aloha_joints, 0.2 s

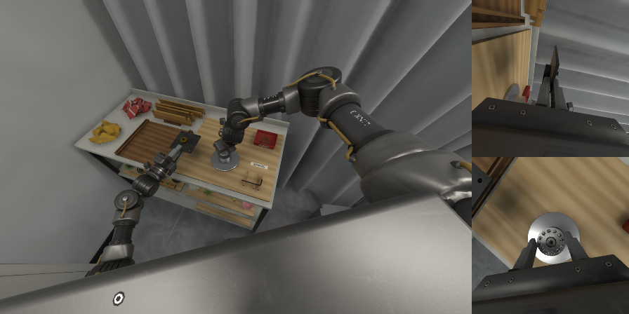R joints 83 13 -110 91 -54 -27 -38, 579 -63 102, 37 14 -92, 36 -93 0, 55. L joints 8 11 -5 86 -36 4 -78, 607 138 131, 76 -65 0, 0 0 100, 5. Torso joints 870. Head -13 56. Camera 121 -16 714, 54 -13 -83, -23 -97 0
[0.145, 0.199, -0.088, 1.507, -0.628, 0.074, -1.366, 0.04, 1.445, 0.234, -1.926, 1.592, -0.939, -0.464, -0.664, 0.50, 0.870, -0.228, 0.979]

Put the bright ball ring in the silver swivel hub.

[0.143, 0.197, -0.086, 1.506, -0.627, 0.088, -1.370, 0.00, 1.421, 0.232, -1.936, 1.574, -0.913, -0.478, -0.685, 0.41, 0.871, -0.226, 0.978]
